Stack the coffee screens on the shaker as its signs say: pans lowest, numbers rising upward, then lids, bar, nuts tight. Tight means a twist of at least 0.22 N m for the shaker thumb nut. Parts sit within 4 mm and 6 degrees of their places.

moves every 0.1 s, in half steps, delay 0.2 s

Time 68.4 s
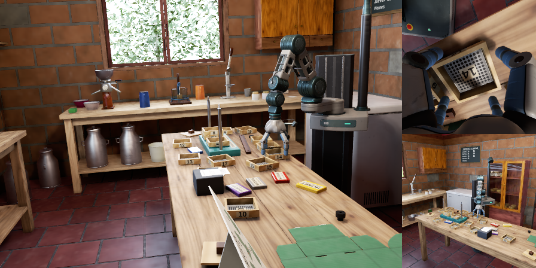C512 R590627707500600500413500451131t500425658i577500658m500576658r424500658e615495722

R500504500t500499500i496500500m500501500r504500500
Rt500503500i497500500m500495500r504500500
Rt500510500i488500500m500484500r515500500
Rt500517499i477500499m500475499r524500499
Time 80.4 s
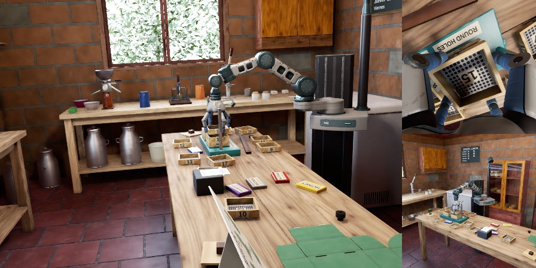C512 R517602748500600500410500456114t500433657i568500658m500566658r434500658e585513753

R502516501
R502514501
R500512500
R500510500
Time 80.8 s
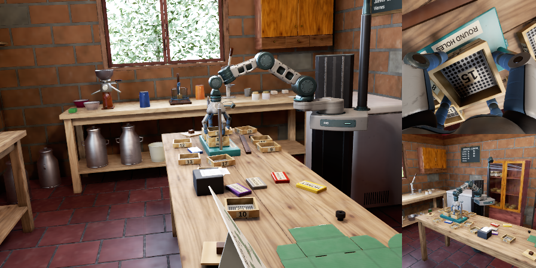C512 R517605748500600500410500456114t500433657i568500658m500566658r434500658e585514753

R500506500
hold
hold
Rt500508500i487501500m500488500r512501500
R500498500t500501500i499500500m500501500r499500500
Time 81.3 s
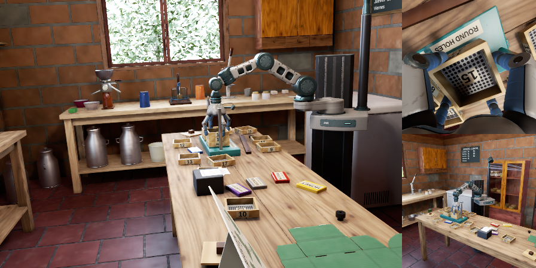C512 R517607748500600500410500456114t500433657i568500658m500566658r434500658e584514753

Rt500498500i502500500m500502500r498500500
R500498500t500496500i504500500m500504500r496500500
R502492501t500489500i510500500m500510500r490500500
R504482499t500485500i515500500m500514500r485500500
R511468498t500490500i510500500m500511500r488500500
R525460494r494500500
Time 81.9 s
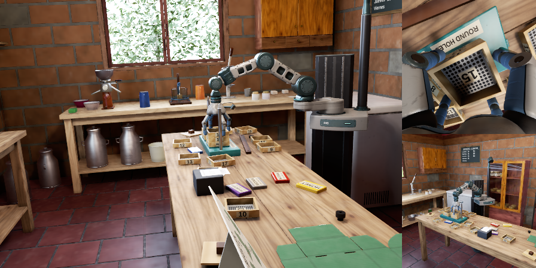C512 R517605748500600500410500456130t500425657i575500658m500574658r427500658e584514753

R550462490500496500500
R575472485500494500500
R595484482501494498500
R605496479501494498500
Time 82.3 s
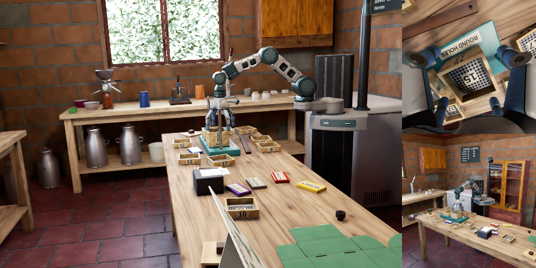C512 R525598747499600500411499454145t500418657i582500658m500582658r418500658e590507752

R606506479501494498500
R608516482499494497500
R607526490e558468503
R604534498
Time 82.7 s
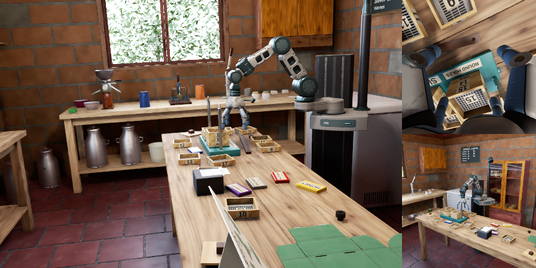C512 R546598742499600500413499451145t500418657i582500658m500582658r418500658e605495749

R602542505
R599548506501502498500
R596552510
R588552513501504498500
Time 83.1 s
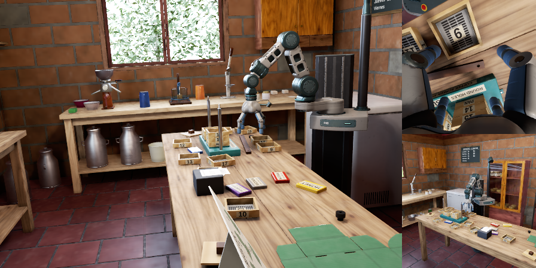C512 R567606741499600500413499450145t500418657i582500658m500582658r418500658e616489749

R564542509
R539532505
R524526504500502500500e492506480
R522526503e497510465
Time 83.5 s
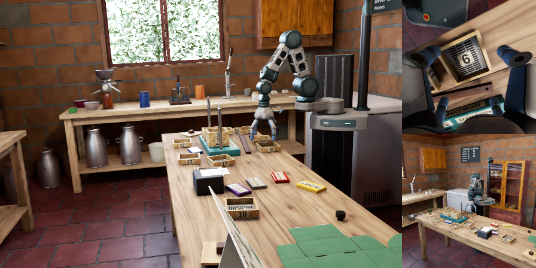C512 R583615743499600500412500452145t500418657i582500658m500582658r418500658e620488749

R521528501e491514470
R512528502e482514483
R505518504e486510493
R502506501
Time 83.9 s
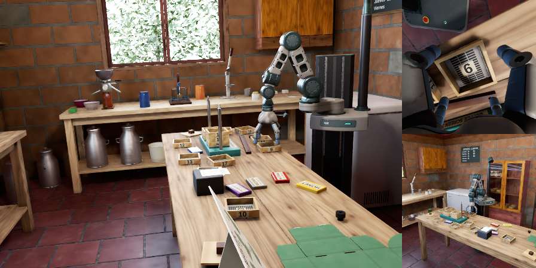C512 R587621743499600500412499452145t500418657i582500658m500582658r418500658e618490744

hold
hold
hold
R500520500t500513501i489500500m500489500r511500500
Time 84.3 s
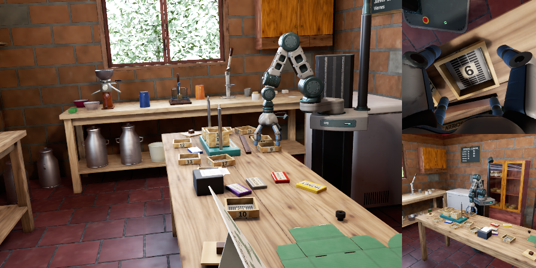C512 R588623743499600500412499453145t500418657i582500658m500582658r418500658e616491743

R500540500e461526495
R500540500t500512500i489500500m500489500r511500500e466528495
R500524500t500508500i489500500m500489500r510500500e480518495
R500510500500500500500t500501500i496500501m500496501r504500501
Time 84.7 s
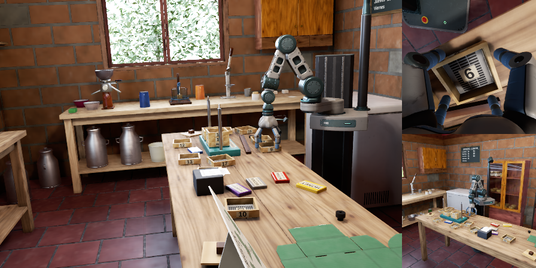C512 R587628743500600500412500453126t500429658i573500658m500573658r427500658e612493743

Rt500508500i487500500m500486500r513500500
Rt500514499i478500499m500477499r522500499
Rt500516499i476500499m500475499r524500499
hold
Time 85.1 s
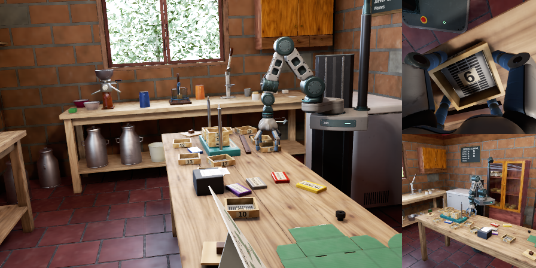C512 R587630743500600500412500453117t500433658i568500658m500569658r432500658e609496742

hold
R500496500
R500490500
R499486502e521494494
R494474504e534488493
R487456506e547482493
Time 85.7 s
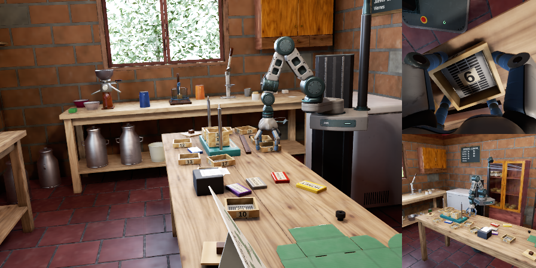C512 R587629743500600500412500453115t500434657i567500658m500568658r433500658e610495742

R471438517e553478495
R454430531
R438430540
R424434548
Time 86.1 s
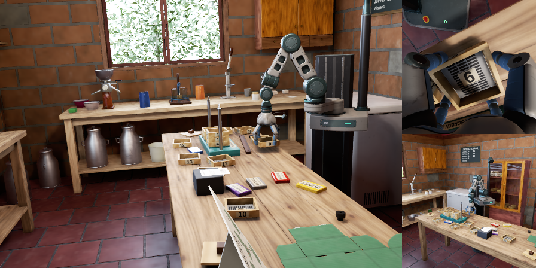C512 R585621745500600500412500453115t500434657i567500658m500568658r433500658e619492741

R416436554
R414440555
R412446554500502500500
R407452555
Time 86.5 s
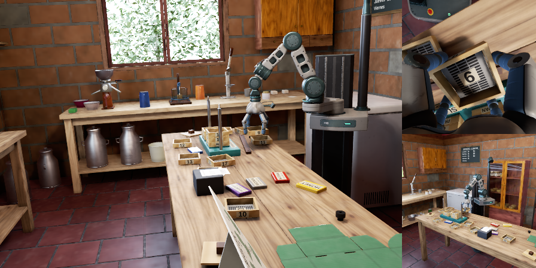C512 R570606755500600500412500452115t500434657i567500658m500568658r433500658e620490745

R405458556
R403468556
R400478557499502502500
R396490556
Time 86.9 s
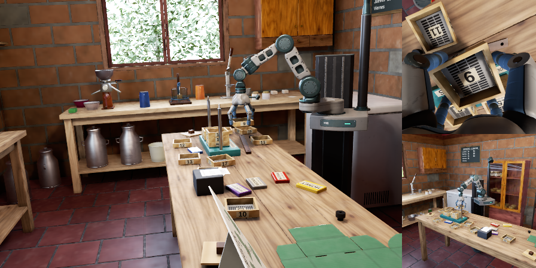C512 R551596767501600500412500453115t500434657i567500658m500568658r433500658e611494752

R396502556501502503500
R395512553501502503500
R404518547
R416526541
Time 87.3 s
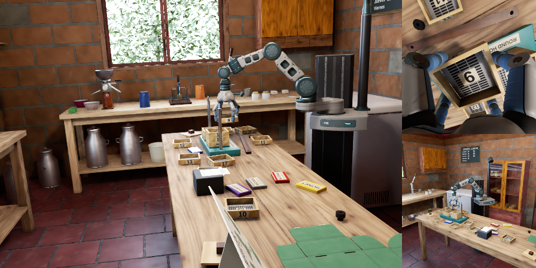C512 R531594779501600500411501454115t500434657i567500658m500568658r433500658e596504762

R439530530
R463532517
R483524507501502503500
R495512502i478499499r523499499
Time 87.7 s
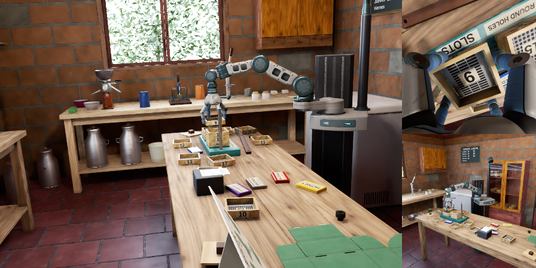C512 R514599788501600500411501455115t500434657i567500658m500568658r433500658e582520772

R497502501i478499499r523499499
R500500500499500502500i478499499r523499499
Ri478499499r523499499
Ri478499499r523499499
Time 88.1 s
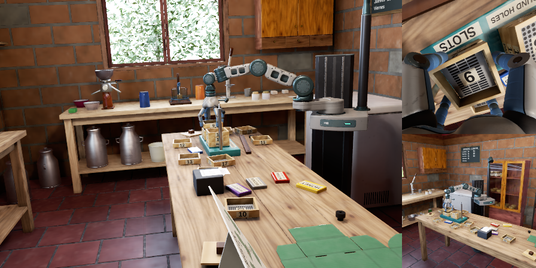C512 R512602789500600500410501456115t500434657i567500658m500568658r433500658e580524773

Ri478498499r523498499
R500506500500498500500i478498499r523498499
R502512501i478498499m499477499r523498499
R502516501i478498499m499477499r523498499
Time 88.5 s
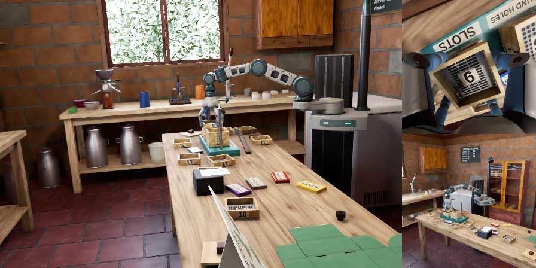C512 R512602789500600500410500455115t500434657i567500658m500568658r433500658e581523773

R500514500i478498499m499477499r523498499
R501512498i478498499m499477499r523498499
R501510498i478498499m499477499r523498499
Ri478498499m499477499r523498499
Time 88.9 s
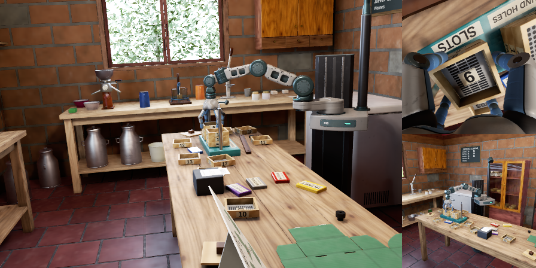C512 R512606789500600500411500455115t500434657i567500658m500568658r433500658e580524773

Ri478498499m499477499r523498499
Ri478498499m499477499r523498499
Ri478498499m499477499r523498499
Ri478498499m499477499r523498499
Rt500507500i489499500m500488500r511499500
Rt500499500i499500500m500499500r500500499
R500498500t500498500i502500500m500502500r498500500
Rt500496500i504500500m500504500r496500500
R500494500t500489500i511500500m500510500r490500500
R500488500t500486500i514500500m500514500r486500500
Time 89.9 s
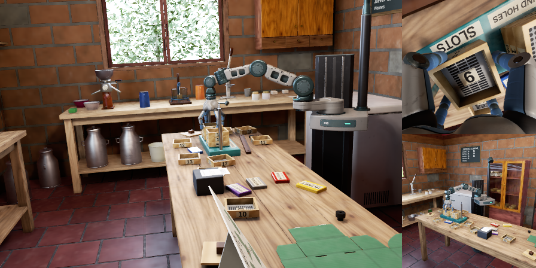C512 R512606789500600500411500455119t500432657i569500658m500569658r431500658e580524773

R501476498t500490500i510500500m500510500r490500500
R503462497
R509446492500498500500m500501500
R513432486
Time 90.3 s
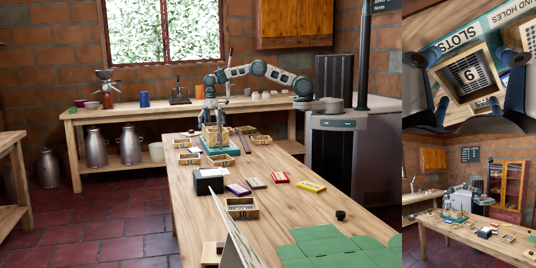C512 R512604789500600500411500455144t500419657i581500658m500581658r419500658e581523773

R521422475500496500500
R528414467
R534410463501496498500
R534412463501496498500
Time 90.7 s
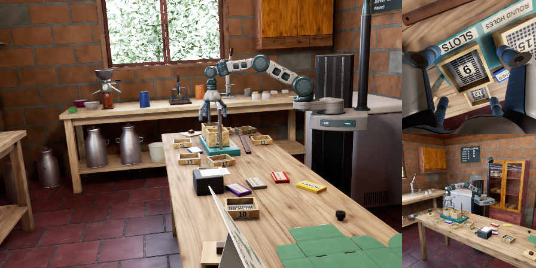C512 R514591786499600500412499453145t500418657i582500658m500582658r418500658e585516770

R531420464499496497500
R527432469498496499500
R523446476500496500500
R517462482
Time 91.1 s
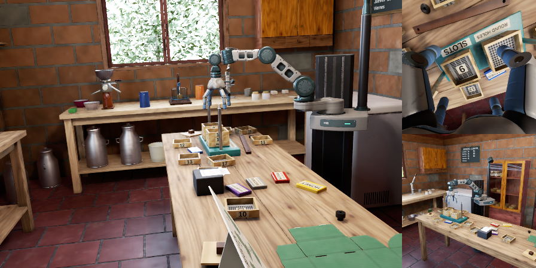C512 R521573778500600500413500451145t500418657i582500658m500582658r418500658e592506765

R508478488
hold
R501498498
hold
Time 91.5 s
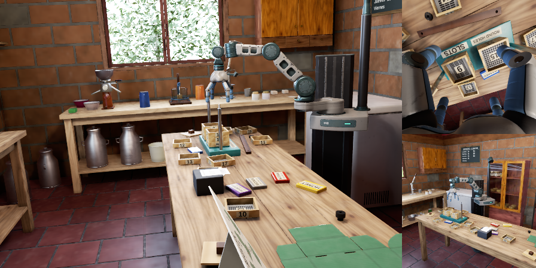C512 R524564774499600500414500450145t500418657i582500658m500582658r418500658e596502762

hold
hold
B504500503
B512500508
B522500514
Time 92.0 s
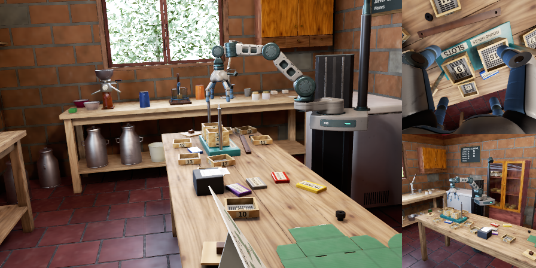C512 R524564774500600500414500449145t500418657i582500658m500582658r418500658e596502762

B530501520
B538501526
B545501529
B551501532
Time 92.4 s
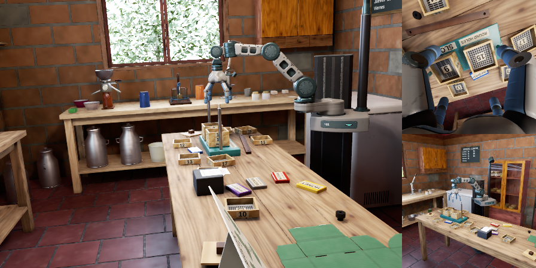C512 R521564756500600500416500445145t500418657i582500658m500582658r418500658e593502751

B557502537
B562502540
R501500496 B565503541
B568503543
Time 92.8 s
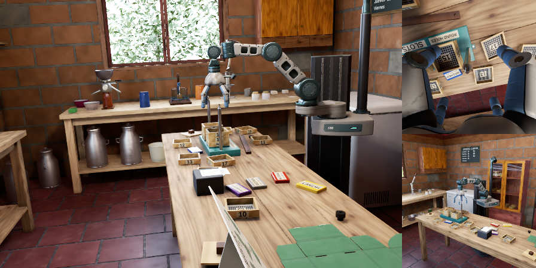C512 R516564717500600500422500437145t500418657i582500658m500582658r418500658e588502721

R501498498500498500500 B569503544
B569503542
B568503543
R501500503 B567503541
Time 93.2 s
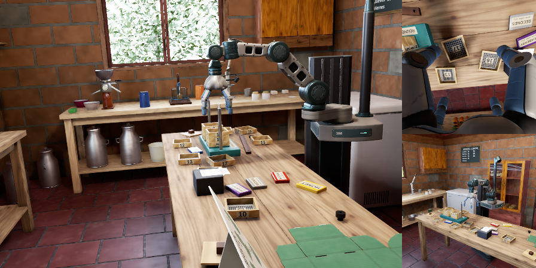C512 R515564666500600500432500427145t500418657i582500658m500582658r418500658e587502681

R502500501 B563503539
B559502537
B553502533
B547502529
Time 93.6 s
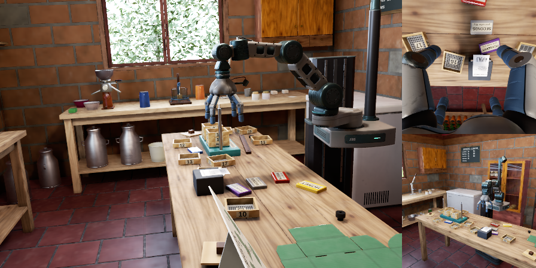C512 R521564618500600500442500418145t500418657i582500658m500582658r418500658e591502641

B540501525
B533501519
B525501515
R498498506 B516501511
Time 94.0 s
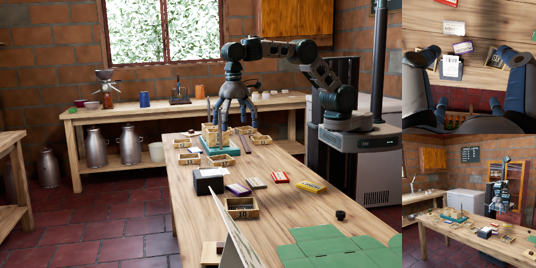C512 R529564586500600500449500414145t500418657i582500658m500582658r418500658e597502612

B507500504
R498500506
R499500502
hold
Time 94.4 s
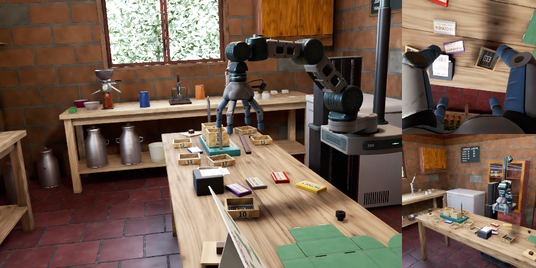C512 R531564577500600500451500413145t500418657i582500658m500582658r418500658e599502603

hold
hold
hold
R499508496 B500500500
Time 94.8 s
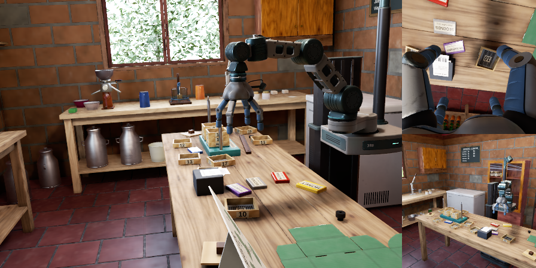C512 R531564578500600500451500413145t500418657i582500658m500582658r418500658e599502603

R499518489
R500534481500498500500
R498548474500496500500
R497566465500496500500
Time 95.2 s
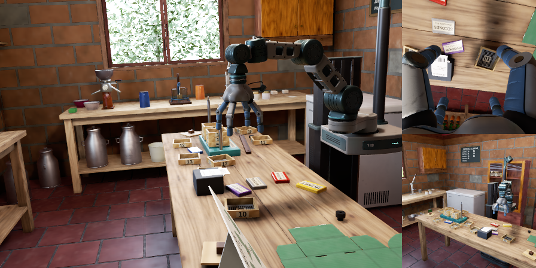C512 R531566576500600500452500412145t500418657i582500658m500582658r418500658e599503602

R495580458500494500500
R495590452500494500500
R495596447499494502500
R495598446499494502500
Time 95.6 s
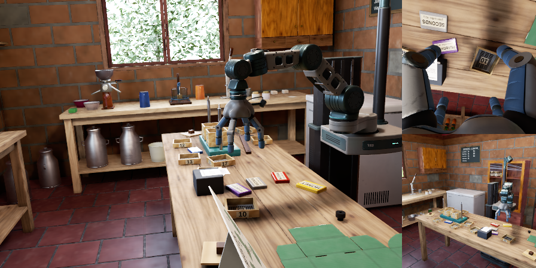C512 R530581569500600500455500411145t500418657i582500658m500582658r418500658e596507598

R497598446500494500500
R496598450500494500500
R493596451499494502500
R495588460497494501500
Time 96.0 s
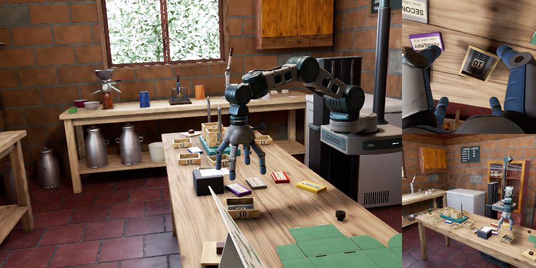C512 R529601557500600501459501409145t500418657i582500658m500582658r418500658e592518591

R497576472
R497556484
R498538493
R499520497
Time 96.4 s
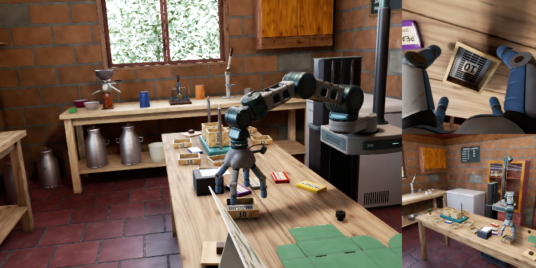C512 R528619550500600500462500408145t500418657i582500658m500582658r418500658e588531586

hold
hold
hold
R502520501t500512500i490500500m500489500r511500500
R502540501
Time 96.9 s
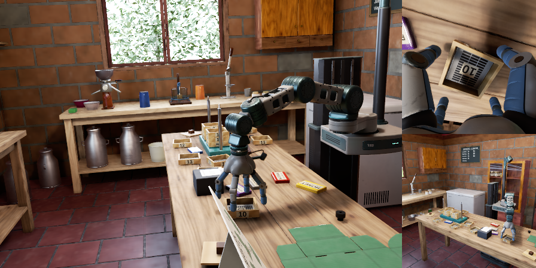C512 R528623550500600500462500408145t500418657i582500658m500582658r418500658e587535585

R500540500t500512500i490500500m500490500r511500500
R498524499t500505500i490500499m500490499r510500499
R500510500t500505500i491500500m500497500r504500500
Rt500501500i501500500m500501500r504500500
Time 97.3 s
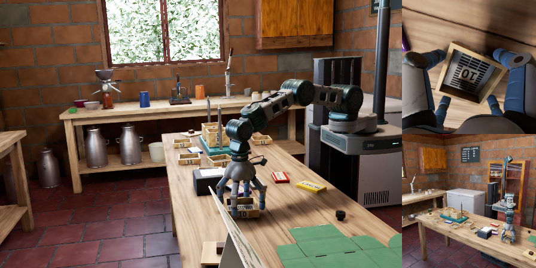C512 R528629550500600500462500408124t500430657i573500658m500573658r428500658e586538585

Rt500504500i496500500m500495500r505500500
R500502500t500510500i485500500m500483500r516500500
Rt500517500i474500499m500474499r525500499
Rt500517500i474500499m500474499r526500499
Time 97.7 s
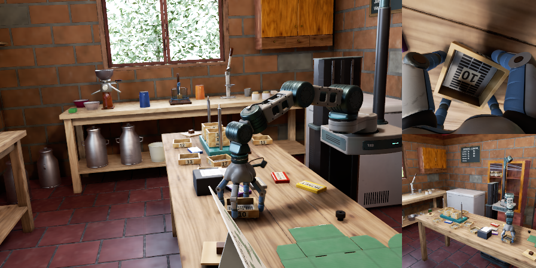C512 R528630550500600500462500408119t500432657i570500658m500570658r432500657e586539585

hold
R500498500
R500494500
R500490500
R502482501
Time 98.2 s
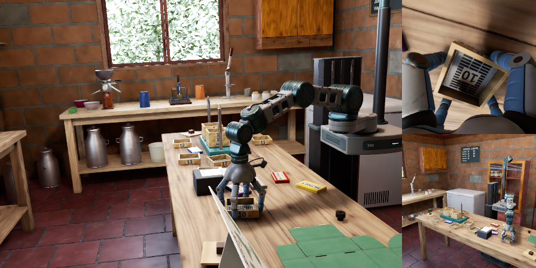C512 R528630550500600500462500408116t500434657i568500658m500568658r433500658e586539585

R508468503
R514452507500498500500
R531440515
R549432523502498501500
